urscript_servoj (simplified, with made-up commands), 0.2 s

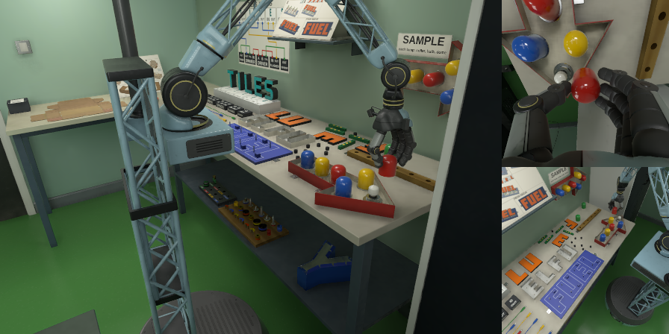R joints 7 39 -23 107 26 37 -46, 652 -273 157, 4 0 -100, 100 0 4, 50, tips 0 -37 176, 30 30 178, 0 36 179, -30 31 178. Torso joints 700. Camera -162 -1074 630, 34 84 -42, 92 -39 -4
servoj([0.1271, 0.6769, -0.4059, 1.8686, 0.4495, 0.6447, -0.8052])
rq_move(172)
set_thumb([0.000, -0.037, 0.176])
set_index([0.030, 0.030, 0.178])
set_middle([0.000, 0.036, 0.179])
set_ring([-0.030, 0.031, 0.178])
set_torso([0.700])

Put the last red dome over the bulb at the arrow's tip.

servoj([0.1636, 0.6363, -0.4043, 1.9527, 0.4466, 0.6061, -0.8585])
rq_move(197)
set_thumb([0.000, -0.033, 0.175])
set_middle([0.000, 0.030, 0.178])
